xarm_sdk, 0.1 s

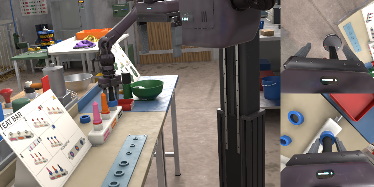R 100 -626 107, 0 0 -100, -99 11 0, 52. L 467 181 482, 0 0 -100, 0 -100 0, 110. Base. Camera 1076 862 639, -59 -76 -28, -77 63 -9
right.set_servo_cartesian([99.9, -625.6, 106.7, 179.9, 0.2, -96.4])
right.set_gripper_position(403)
left.set_servo_cartesian([466.9, 180.6, 481.9, -179.9, 0.2, 0.0])
left.set_gripper_position(850)
base.move(0.0, 0.0, 0.0)

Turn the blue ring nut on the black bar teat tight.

right.set_servo_cartesian([100.0, -625.5, 106.7, 179.8, 0.2, -96.3])
right.set_gripper_position(488)
left.set_servo_cartesian([466.9, 180.9, 481.9, -180.0, 0.2, 0.0])
